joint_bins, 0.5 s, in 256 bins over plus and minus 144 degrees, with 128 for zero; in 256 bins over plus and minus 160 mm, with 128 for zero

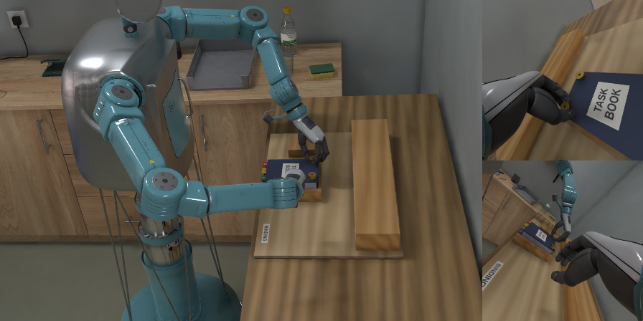R joints 64 60 -77 85 135 -52 -81, 474 -234 1001, 7 34 -94, 19 92 34, 21, tips 15 29 125, 24 64 126, 6 65 125. L joints 83 25 -109 92 45 -42 58, 508 40 933, 0 0 -100, -84 55 0, 16, tips 17 -30 125, 24 -59 126, 6 -63 125. Torso joints 401. Base. Camera 599 -1634 2138, -15 80 -58, 99 11 -10

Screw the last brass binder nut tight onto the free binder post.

128 128 128 128 128 128 128 56 128 128 128 128 128 128 128 128 128 120 115 137 120 122 88 171 83 127 134 128 127 119 128 128 123 128 129 128 128 128
